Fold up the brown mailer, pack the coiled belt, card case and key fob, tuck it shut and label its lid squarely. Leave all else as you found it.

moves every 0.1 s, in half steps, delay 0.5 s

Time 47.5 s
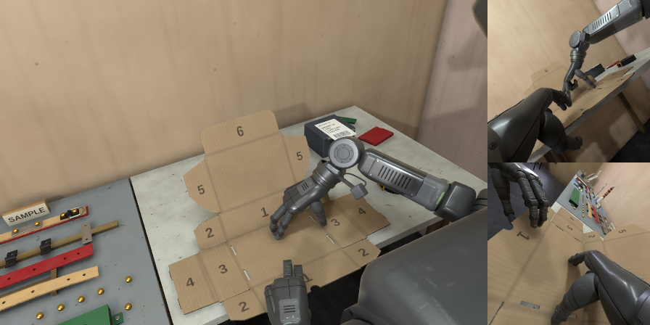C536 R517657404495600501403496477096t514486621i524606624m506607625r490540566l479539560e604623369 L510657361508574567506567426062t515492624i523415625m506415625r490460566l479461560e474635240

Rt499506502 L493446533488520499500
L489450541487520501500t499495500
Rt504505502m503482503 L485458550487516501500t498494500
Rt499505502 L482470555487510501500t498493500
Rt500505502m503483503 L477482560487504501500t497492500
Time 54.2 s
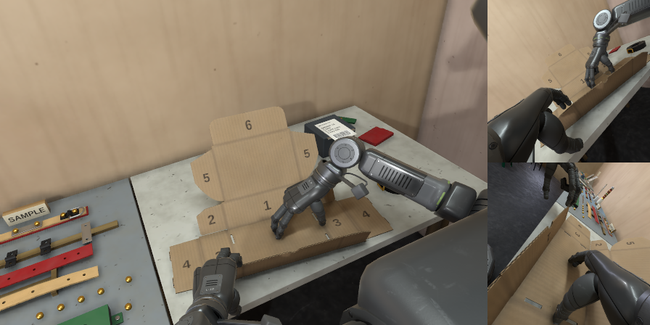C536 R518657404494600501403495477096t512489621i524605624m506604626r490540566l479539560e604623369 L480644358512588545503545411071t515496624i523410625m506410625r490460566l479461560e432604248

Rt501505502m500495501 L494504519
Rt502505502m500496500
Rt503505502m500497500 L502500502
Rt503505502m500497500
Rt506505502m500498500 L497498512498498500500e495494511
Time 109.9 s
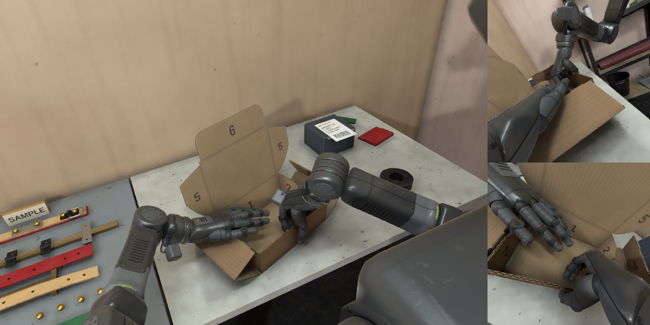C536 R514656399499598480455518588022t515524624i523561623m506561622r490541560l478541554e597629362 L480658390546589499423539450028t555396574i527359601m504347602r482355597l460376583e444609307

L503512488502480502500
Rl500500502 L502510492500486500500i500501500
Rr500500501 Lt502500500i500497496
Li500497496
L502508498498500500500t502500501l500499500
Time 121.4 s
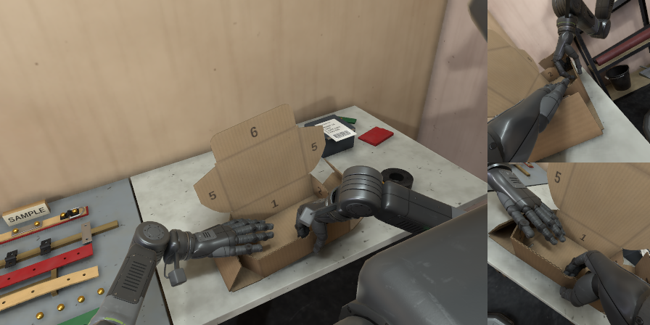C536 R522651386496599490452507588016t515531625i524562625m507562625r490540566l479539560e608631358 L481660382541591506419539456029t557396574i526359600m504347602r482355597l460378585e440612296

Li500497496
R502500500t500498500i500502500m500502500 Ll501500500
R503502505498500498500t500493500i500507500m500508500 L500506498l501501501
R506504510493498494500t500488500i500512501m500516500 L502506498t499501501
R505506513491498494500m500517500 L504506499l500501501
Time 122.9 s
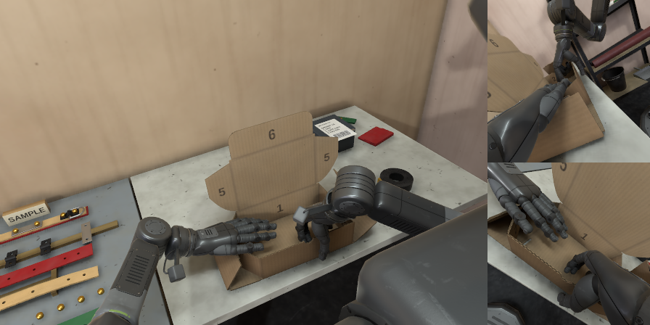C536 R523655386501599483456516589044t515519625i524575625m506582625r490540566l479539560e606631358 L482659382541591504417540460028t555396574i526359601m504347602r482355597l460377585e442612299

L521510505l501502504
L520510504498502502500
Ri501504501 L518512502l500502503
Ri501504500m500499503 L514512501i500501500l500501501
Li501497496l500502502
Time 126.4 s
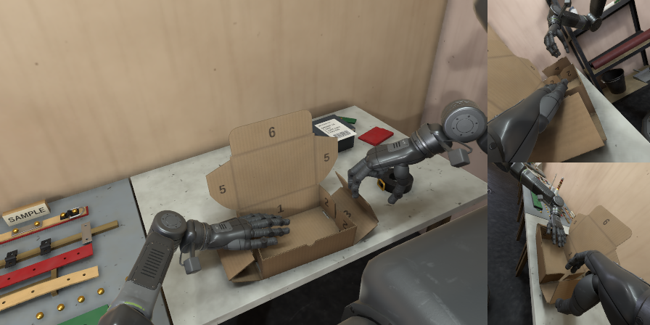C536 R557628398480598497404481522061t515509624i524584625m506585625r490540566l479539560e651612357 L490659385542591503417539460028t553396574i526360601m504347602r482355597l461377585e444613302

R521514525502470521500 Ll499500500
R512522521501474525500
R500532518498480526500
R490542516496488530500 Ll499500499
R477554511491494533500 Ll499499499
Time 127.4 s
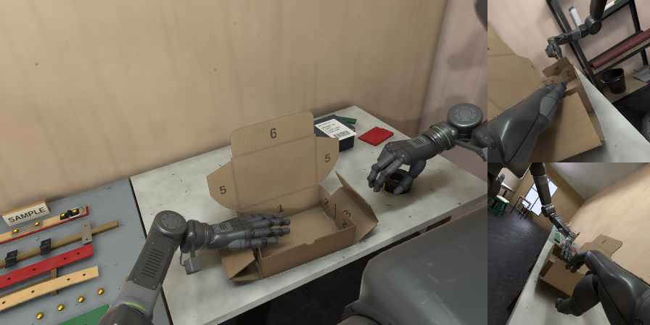C536 R568635410448584483421445474061t515509624i524584625m506585625r490540566l479539560e641618359 L490659385542591503417539460027t551395574i526360601m504347602r482355597l460377585e444613302

Lt500501501
R500498500500500500500
R490498498t500505500i500495500m500495500 Lt499500501l499502502
R471498492t500506500 L497516497498500502500
R452498484498502500500t500502500i499499500m500499499 L497518497500500502500t499500501
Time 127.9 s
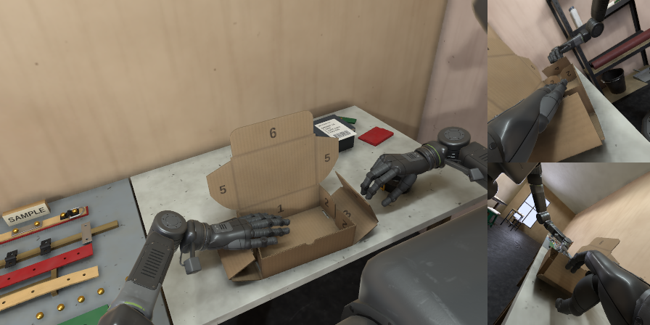C536 R564642411437574479430433476061t515509624i524584625m506585625r490540566l479539560e635622359 L490659385542591503417539460027t551395574i526360601m504347602r482355597l460376584e444613302

R445500482t501513499i499494500m500494499r500500498l500501499
R443502479t501523496i499488499m500489498r500500497l500500497
R445502480t502525495i499487498m500487497l501500497
R447500480500500498500t499491501i500504500m500503501r500500502l500500501 Ll500500501
R447498482503500497500t499480503i501510501r500500502l500500502 Lt502501502
R447494482504500493500t499476503m500510502
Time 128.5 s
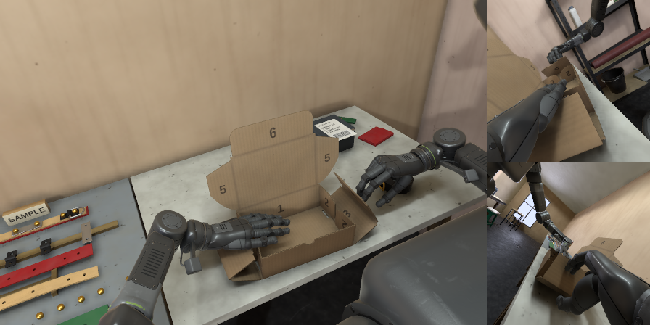C536 R559642409437574479429433477052t515513624i524580625m506581625r490540566l479539560e633624358 L490659385541591504417539461026t549394574i526359601m504347602r482355597l460378586e444613302

R452494484505500485500t500485501i500503501m500505501l500500501 L497518495496500499500t502502501l499500500
R460494485506500481500t500492500m500501500e499492514 Lt504502501i500501500l499501501
R477496493t500497500i500499500e502492511 Lt505503501i500497496l499501501
R492500498t500507500i500498500m500497500 L499516496
Rt501513500i500497500r500500499l500500499 Ll499501500
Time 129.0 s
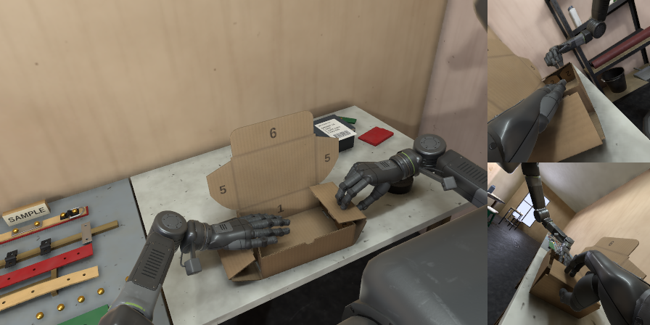C536 R546642404438575479429434477040t515521624i523577625m506576625r490540565l479539559e628627357 L490659385541591504417539461026t549394574i526359601m504347602r482355597l460377585e444613302

Rt501513500r500500498l500500498 Lt503501501
Rt501510499i500498499m500498499 Lt501501501
R498498500502502500500t500509499i500497499m500497499 Ll499502501
R500500498510506502500m500496499r499501499l500501499 Lt503502501i500501500l499501501
R503502497516512503500i500497500 L499518494494500499500i501497496
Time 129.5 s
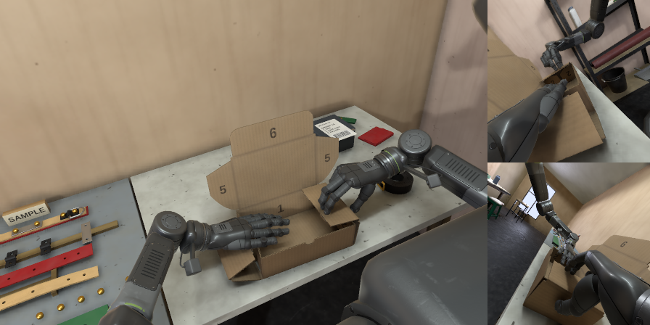C536 R538641402446582482422443474058t515506624i524579626m506580625r490540566l479539560e627626359 L490659385541591504417540461027t551395574i526360601m504347602r482355597l460377585e444613302

R503504497519514506500t500507499r500500499l500500499 L500518492492500498500t504502501l499499500
R503504497519514506500i500497500m500498500r500500499l501500499 L500518492492500500500
R505504497520514504500t501506500i500497500m500498500 L498518491492500500500t502502501l500501502
R504506499518512504500i500496500m500498500r500500499 L497520493492500498500t501501501i500501500l500503503
R502510498516510503500t500506500m500498500l500500499 L497520493490500498500i500497496
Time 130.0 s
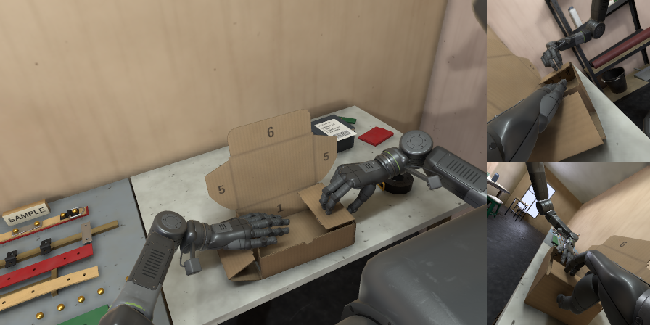C536 R539641402445582485422443474044t515516624i523575625m506576625r490540564l478539558e628626358 L490659385541591504417540461027t550395574i526360601m504347602r482355597l460378585e444613302

R500516498512508503500t500507499i500496499m500498500
R498526500i499496499m500498500r500501498l500500499 Lt500501502l499502502
R496532501502502500500i499495499m500498500 Lt499501502l499502503
R494536501t502501500i499494499
R496536499t503500501m500498500 Li500501500l499501502
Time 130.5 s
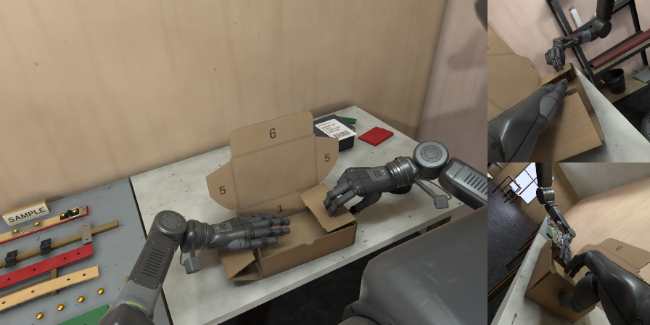C536 R540643402441580506421444474038t515520624i524573625m506572624r490541562l479540556e633629349 L490659385542591502417539460027t551395574i527360601m504347602r482355597l460377585e445613302

R497534497498498498500i500497500m500498500 Lt501501501i500497496l499501501
R497530497499498496500t503501500m500497499 Ll499502502
R495528497500498492500t503502500i500497500m500496499l500501499 Lt502500500l499501500
R493530496501500486500t501504500m500497500
R491530496502500482500t501505500i500497500m500497500r500500499 Li500501500l499498496
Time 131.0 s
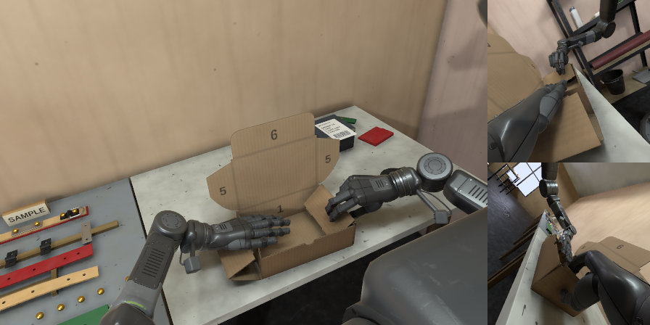C536 R541647402440579513421444474028t514527623i523571625m506570624r490541560l479540555e634631345 L490659384542591501417539460027t550395575i526359600m504347602r482355597l460378586e445613303

R489532494501498478500t501506499i500497499m500496499r500500498l500500499 Li501498497l499498496
R487532493501498476500t501506499i500495499m500495499l500500498 Lt502501501i501497496l499498496
R487532493501498476500t501503500i500497500m500496500r499500498l500501498 Ll499498496
R489534494501498478500t501500500i500499500m500499500 Lt500501501l499498495
R491534494498498479500t500499501i500501501l501500500 Lt501501501
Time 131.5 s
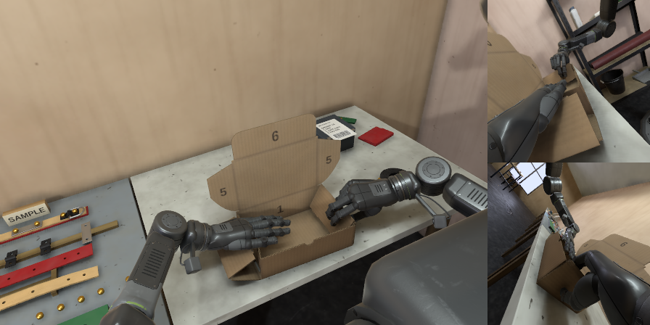C536 R541650402442580516419447473023t515529623i523567625m506568624r490542560l478541554e634631345 L490659384542591501417539460027t549394574i526359600m504347602r482355597l461380589e445613303

R491534494497498485500t500498501m500501501r500499502l501499501 Li500497496l499499496
Rr500498504l501499502 Lt501501502l499500498
R495534495r500498505l501499503
Ri500499500m500499500r500499506l500499503 Lt502502502
Rr500499505l500499503 Ll500500501
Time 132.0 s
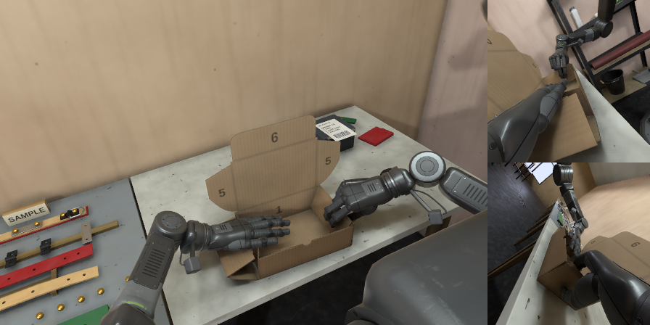C536 R540650402455587521412462471019t515531623i523564624m506565624r490543556l478542552e635629349 L490659384542591501417539460026t551394574i527360601m504347602r482355597l460378586e445613303

R498524498t500504499i500497499m500497499r500499504 Lt503503502
R504512501492498498500t501509498i500495499m500495499r500499502l501500500
R503510503t501514496i499493498m500492497r500500499l501501498 Lt502502502l500501502
R502512502494500499500r500501497 Lt502501501
Rt501512497i499494499m499493498l501501498 Lt501501501l500501502
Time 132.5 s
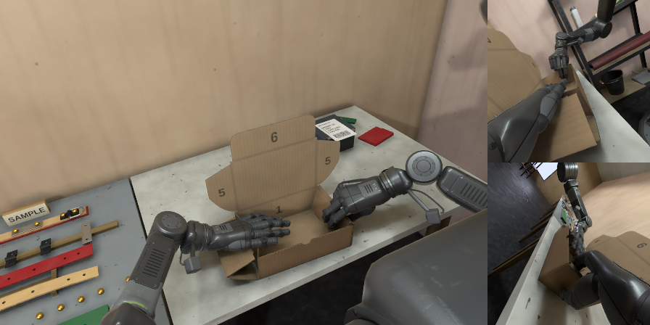C536 R539651401458588522411466470022t515528624i523565625m506566625r490542559l479540555e634629350 L490660384543590500417539459026t551394574i526359601m504347602r482355597l459377582e445613303

Rt501512496r500501497l500500498 Lt500500501l500501502
R500500502500500500500l500500498 L500500502500500500500i500501500l500501502
Rt501514496i500495499m500494498l500500498 Li500497496l500502502
Rl500501498 L500502502t502501500l500502503
Rr499500498 Lt503501500
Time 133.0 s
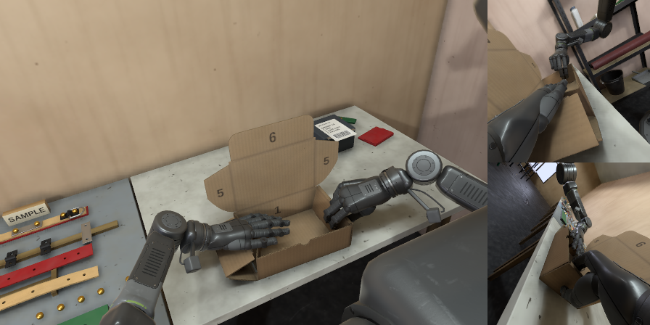C536 R540651401458588520412464470014t515533623i523561624m507562624r490542560l479540555e635629350 L490659384543590500417539459027t551395575i526359601m504347602r482355597l460376583e445613303

Rt500515495 Ll500502503
Ri500497499m500495498 L498504498498500500500t501501500l499500500
R504502501496500501500 L499510496496500499500t501501500
R508504502493500505500 L497516493494500499500i500501500
R510504502493500505500 L497516493i501497496l500499499
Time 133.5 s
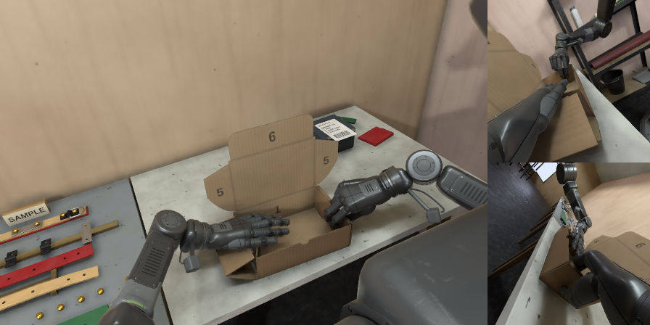C536 R540651402457588521412464470010t516534624i523557624m506559624r490543558l479541552e635629349 L490659385542591501417539460027t551395575i526360601m504347602r482355597l460378585e445613303

R512506503495500503500i499497499m499495498 L497516493t502500500
R509506504i499495499m499493498r500500498 Lt501500500
R509506504498500502500t500510497m499492497 Lt499500500
R509506504i499494498 Li500501500
R507508504 Lt499500501i500497496l499501501
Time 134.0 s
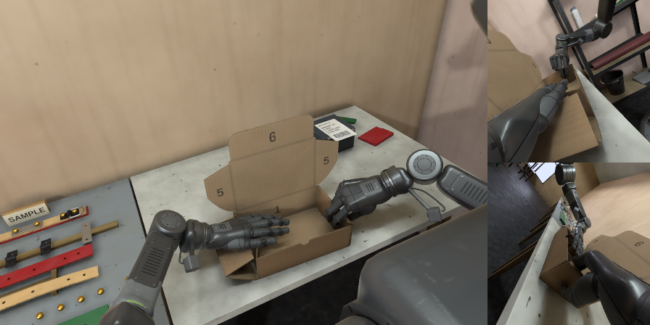C536 R540651402456588519412463470007t516536623i524556624m506559624r489544558l478541551e635629349 L490659385543590500418539459028t552396575i526360601m504347602r482355597l460378586e445613303

R505512503 Lt499500501
R504516501499500496500
R504518501499500494500 Ll499501501
R504522501499500494500 Lt501501501
R502526498499500494500 Li500501500
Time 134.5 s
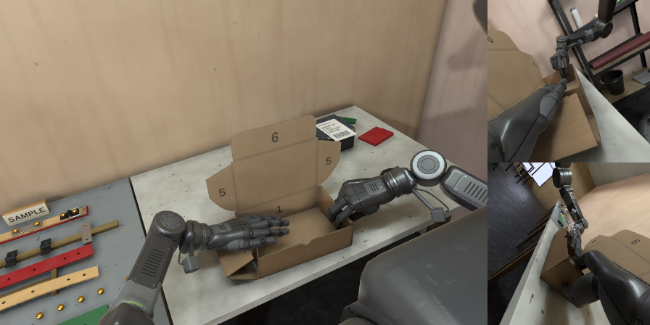C536 R542651402454587517413459471006t515538623i524558625m506560625r490544556l478541551e636629348 L490659384543590500417539459026t550394573i527360601m504347602r482355597l460377584e445613303

R502528498500500492500 Lt502501502i500497496
R502532498499500487500
R502534498499500484500 Lt502502502
R500536498500498480500t501510497 Lt503503502
R499538496501498476500 Lt504503502i500501500
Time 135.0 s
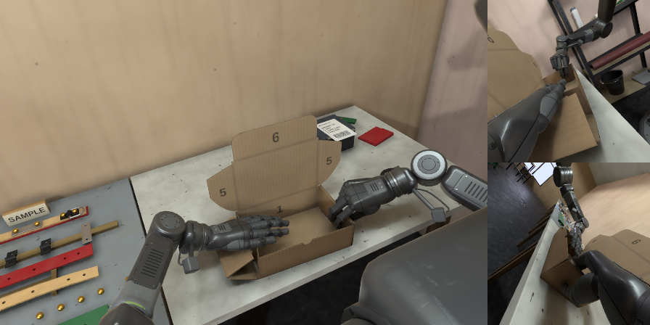C536 R542651402455587518413461471006t515538623i524558625m506561625r490544556l478541551e636629349 L490659384543590500417539459026t548393573i526359600m504347602r482355597l460377585e445613303

R499540496501498476500 Lt506503502i501498497l500500501
R499542496501498476500 Lt506503501i501497496
L498516498
R501542496497498485500 Ll499500500
Lt504502501l500501501
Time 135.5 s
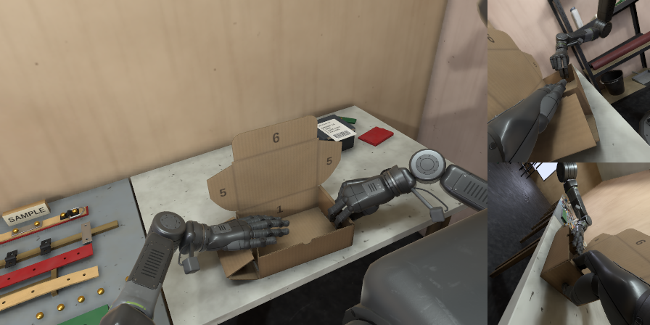C536 R542651402460589521410467470006t515539623i524559625m506561625r490543555l478541551e636628350 L490659384543590500418539459026t548394574i526359600m504347602r482355597l460377585e445613303

Lt504501501i500497496l499500500
Ll500500499
R499538496496498491500t500507497m500492497 L500516498t503501500l499500500
R497530495493500496500t500506497i499494498 L504514499l500501501
R493522494492500498500 L506508501
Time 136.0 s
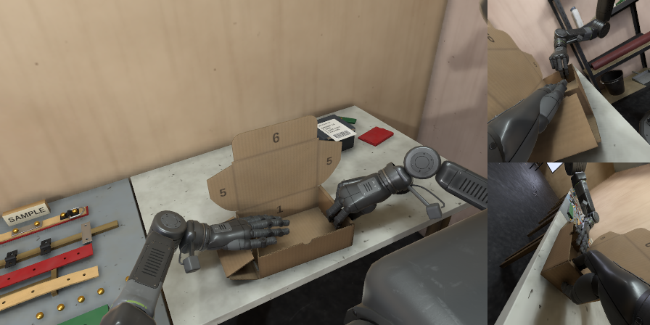C536 R542651402469592525408477470005t516540623i524560625m506561625r490543553l478541551e635626353 L490659384543590500418539459027t550395575i527360601m504347602r482355597l460377585e445613303

R493516494494500501500t500506497m499493497 L506496499l500501500
R493512496496500499500t500506498 L502466498
L496428499l499499498
Ri499496499m500494498 L477406493505500497500t502500500
L451416479511498496500e457470462
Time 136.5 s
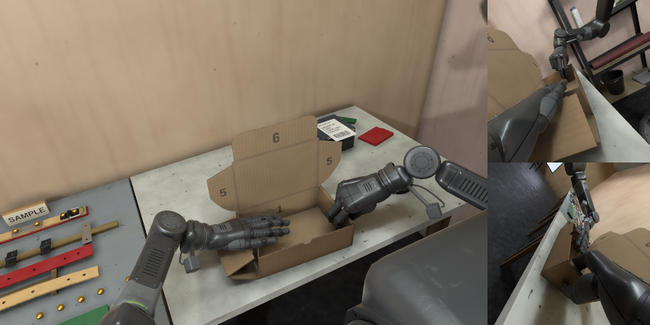C536 R542651402468592524408476470006t516539623i524559625m507561625r490543553l478541551e635626353 L490659384543590500417539459027t550395574i526359601m504347602r482355597l460377585e445613303

L428430472516496493500t502500500l500497497e456474447
L417438468520494492500i500501500e460478440
L411444466522494493500i500497496
L409444466522494494500l500498498
L430456473517496496500t501500500l500498498
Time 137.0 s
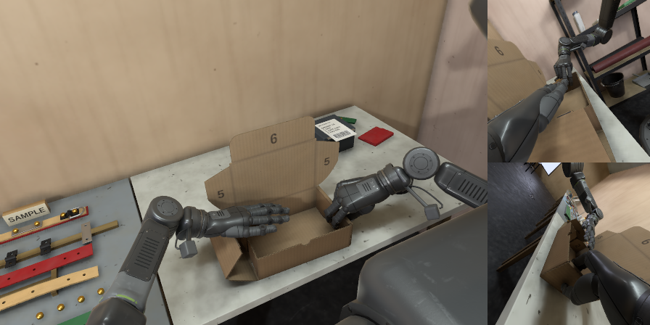C536 R541651402466591522408473471006t516538623i524558625m506560625r490543554l478541551e635627352 L489647384543590500418539459028t553396575i526359601m504347602r482355597l460380589e441609301

L466478486l500498498
Lt501500500
hold
Lt501500500i500501500
L500500500t499500500i501497496l500501501
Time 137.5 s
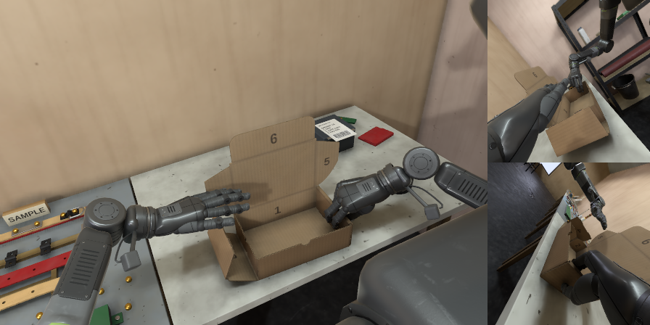C536 R541651402466591522408473471006t516538623i524558625m507561625r490543554l478541551e635627352 L469631377547586518422551463028t555396575i526360601m504347602r482355597l460377586e431604286

hold
Rt501506498 L498500502t499499500l500501501
L500502502
Li500501500
Lt497499500i500497496
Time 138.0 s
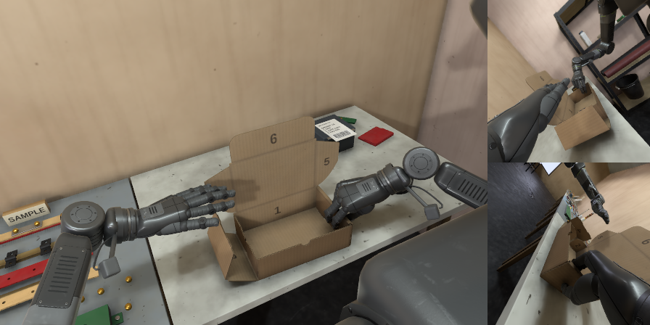C536 R541651402466591522408473471006t516538623i524559625m507561625r490543554l478541551e635627352 L464628375548585522423553465029t557397575i526360601m504347602r482355597l460376584e430603284

Lt496498500
Lt501500500
Lt502501500i500497497
Lt507506504i500502502m500502503r500501502
Lt523531519i499514513m501513512r501522517l500508508
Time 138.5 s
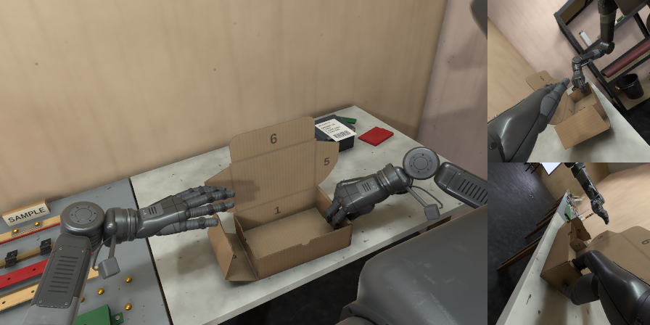C536 R541651402466591522408473471006t516538623i524558625m507561625r490543554l478541551e635627352 L464628375548585521423553465028t557396574i527360601m504347602r482355597l460377585e430603284

Lt516561537i498525520m501527519r504574519l505541520
Lt485585545i498526518m502540519r507599484l515575502
Lt445588532i499518511m501531512r506577454l518573469
Lt449558514i499513506m501520505r504533454l506543459
Lt463531500l506510471
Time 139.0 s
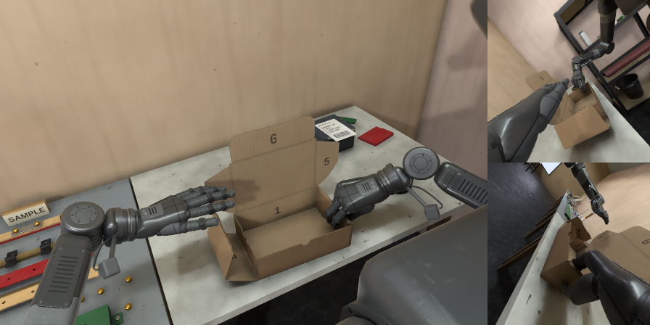C536 R541651402466591522408473471006t516538623i524558625m507561625r490543554l478541551e635627352 L464628375548585521423553465030t557397575i526359600m504347602r482355597l460377585e430603284

Lt485512497r501501493l504500492
L498500500500500498500t492499500i500503501m500504500r500499495l502500496
L489510495503502495500t497491501i500507501m500509500l501500497
L479522491504502491500t499485501i500511500m500512500
L473528490505504489500m500512500
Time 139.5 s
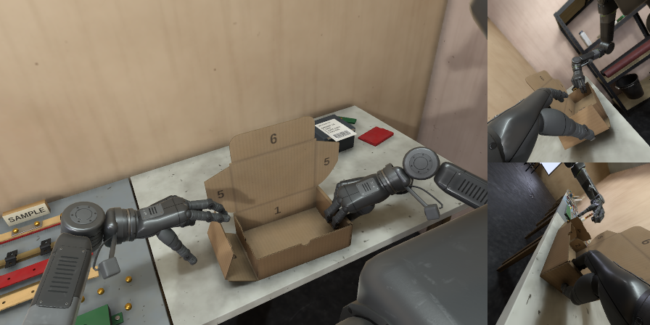C536 R541651402466591522408473471006t516538623i524558625m507561625r490543554l478541551e635627352 L464628375548585521423553465095t531500626i524390623m506390625r490460575l475462571e430603284

L473528490505504489500t500491499i500504498m500512500
L479526491504502491500t500490500i500506499m500512500
L485526493504502493500t500494500i500511500m500512500
L495522497504502493500t500495500i500512500m500505500
L500522500503502495500t500497500i500505500m500504500
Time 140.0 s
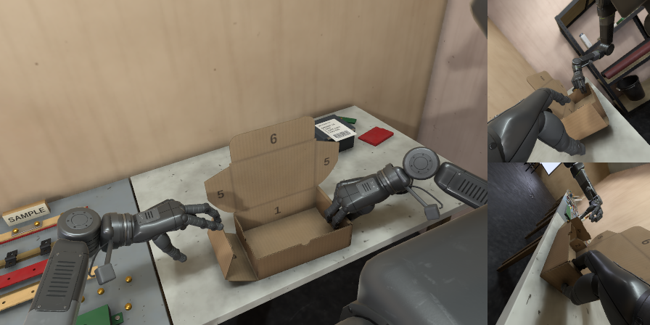C536 R541651402466591522408473471006t516538623i524558625m507561625r490543554l478541551e635627352 L462630374551583522424556466084t515501625i523404627m506401625r490459566l479461560e431604283

L505520503501502496500t499500500i501500500
L509518504501500496500t500495499i500501500m500505499r500500499l500499499
L515516505t500501500i500501500m500501500r500501500l501500500
L517518508500500498500t500496500i500504500m500502500r500500499l501500500e505506505
L519516508500500498500t500501500i500501500m500499500r500500501e507506508
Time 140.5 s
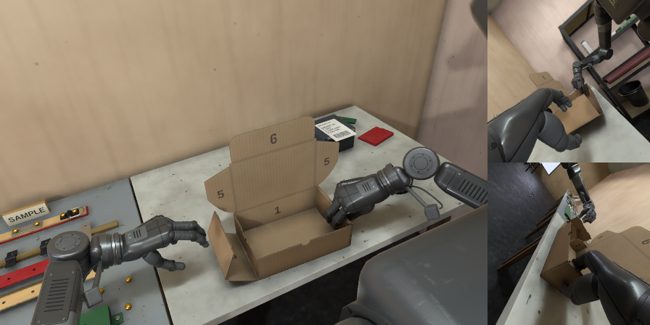C536 R541651402466591522408473471006t516538623i524558625m507561625r490543554l478541551e635627352 L457637372559577524429564470055t515488625i523418625m506419625r490459566l478461560e433608285

L519516508500500498500m500499500e507508506
hold
hold
hold
hold
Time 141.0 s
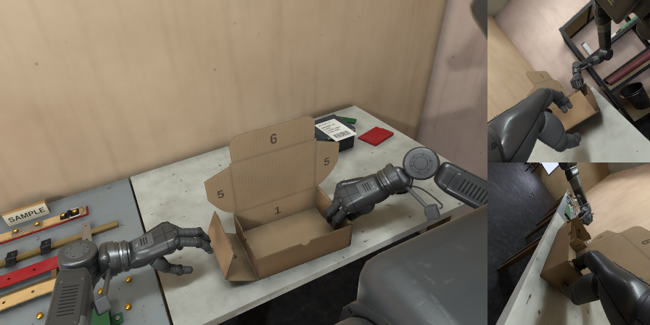C536 R541651402466591522408473471006t516538623i524558625m507561625r490543554l478541551e635627352 L460642373561575525431566472050t515486624i524420625m506422625r490460566l479461559e436611286

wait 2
L525500509
L547498518
L561498521
L561496521
L559494521
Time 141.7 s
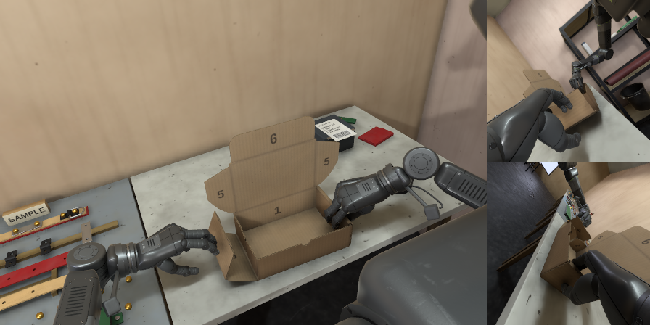C536 R541651402466591522408473471006t516538623i524558625m507561625r490543554l478541551e635627352 L463644374562574525431567472050t515486624i524421625m506421625r490460566l479461559e436612287

L557490523e510506510
L553490522500500502500e506500511
L551490519499500506500
L550492517495500513500
L544494516494500519500t500498500
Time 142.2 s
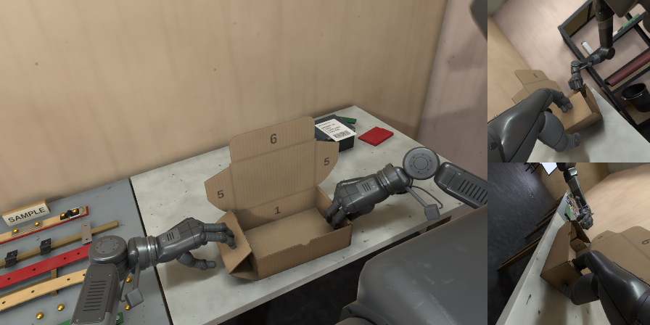C536 R541651402466591522408473471006t516538623i524558625m507561625r490543554l478541551e635627352 L473644377562575525431567472050t515486624i523421625m506421625r490460566l479461559e439614288

L526496512495500513500
Rt501505498m499493497
Lt500498501
hold
hold
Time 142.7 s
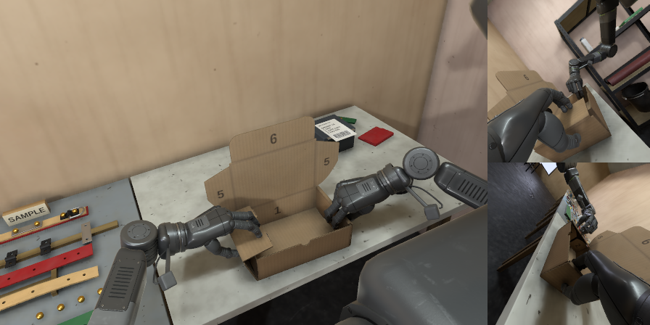C536 R541651402466591522408473471006t516538623i524558625m507561625r490543554l478541551e635627352 L487641382558578524428563471051t515487624i523421625m506421625r490460566l479461559e440614291

L500502498507494504500t500499500i500502500m500502500
L499504496515488507500i500507500m500507500
L499506494519486508500t500499499i500501500m500501500
L497506495517486508500t500493499i500501500m500501500r500500499l500500499
L499508496517486508500t501492499m500500499r500500497l500500498
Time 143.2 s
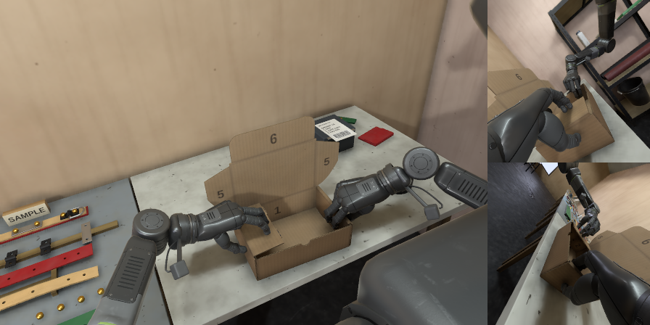C536 R541651402466591522408473471006t516538623i524558625m506561625r490543554l478541551e635627352 L490641384553582522424558469051t515486625i523421625m506421625r490460566l479461559e440613293

L497508495519486508500i500504499m500503499
L499510496517488508500i500506499m500503499r500500497l500500498
L498516498511492506500m500503500r500500497l500499498
L500524500505496503500t501497500i499505500r500499498
L502532502i499505499m500502500r500499498l500499498
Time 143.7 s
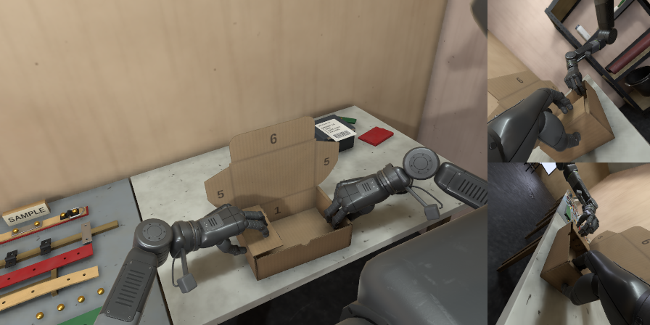C536 R541651402466591522408473471006t516538623i524558625m506561625r490543554l478541551e635627352 L489642383546581535424557469046t515484624i524423625m506423625r490460566l479461559e439615286

L503534503i499505500m500502500
L502534500500500500500t501498501m500502500e508508500
L502532498500500502500t501498500i500503500m500502500
L502530498497500503500t501497500i500503500m500502500
L506528499494500507500t502498500i500503500m500503500
